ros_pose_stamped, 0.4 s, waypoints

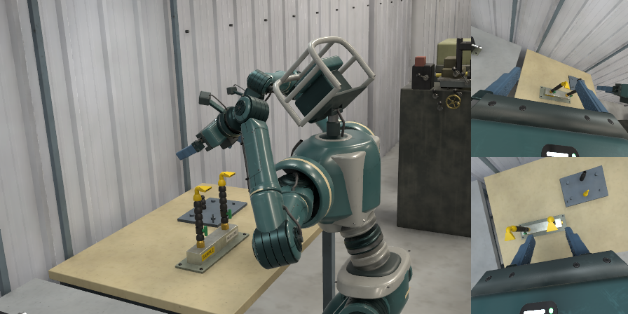R 360 -26 352, 45 0 -89, 0 -100 -1, 60. L 260 338 447, 87 -21 -46, -8 -96 28, 110. Base. Camera -496 1464 790, 48 -83 -27, -87 -48 -5
right_pose: {position: {x: 0.3596, y: -0.0262, z: 0.3524}, orientation: {x: -0.972, y: 0.001, z: -0.233, w: 0.002}}
right_gripper: {position: 0.0603}
left_pose: {position: {x: 0.2597, y: 0.3377, z: 0.4475}, orientation: {x: 0.852, y: 0.036, z: 0.502, w: 0.142}}
left_gripper: {position: 0.1100}
base: {forward: 0.0000, left: 0.0000, turn_left: 0.000}

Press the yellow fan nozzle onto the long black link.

finished: true
